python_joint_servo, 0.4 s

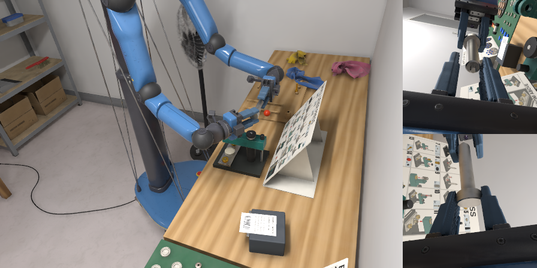R joints 25 2 83 91 -79 -5, 539 -186 1048, 58 81 0, 0 0 100, 33. L joints -10 21 59 92 -80 -10, 541 -91 1051, 0 -100 0, 0 0 -100, 31. Torso joints 809. Base. Camera 802 -1102 1717, -37 70 -61, 91 40 -10
right.servo_j([0.431, 0.033, 1.452, 1.588, -1.384, -0.091])
right.gripper.move(0.033)
left.servo_j([-0.179, 0.361, 1.027, 1.599, -1.397, -0.182])
left.gripper.move(0.031)
torso.move(0.809)
base.move(0.000, 0.000, 0.000)

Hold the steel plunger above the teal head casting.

right.servo_j([0.469, -0.024, 1.762, 1.291, -1.418, 0.072])
right.gripper.move(0.000)
left.servo_j([-0.028, 0.294, 1.157, 1.482, -1.539, -0.199])
